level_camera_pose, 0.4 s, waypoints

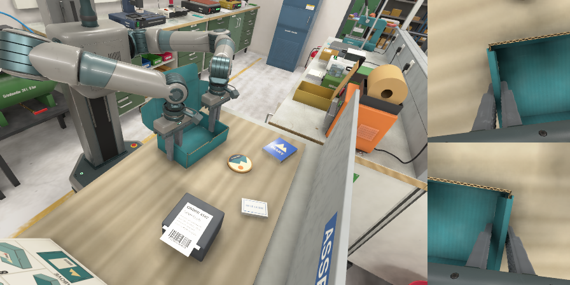R -77 554 575, 0 100 0, -63 0 -78, 25. L 63 547 749, 2 100 -1, -64 1 -77, 9. Base. Camera 584, 8 64 76, 99 -12 0
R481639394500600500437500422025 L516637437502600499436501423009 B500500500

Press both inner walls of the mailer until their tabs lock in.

R481636394499600500437500422024 L516641437500600500437500423004 B500500499
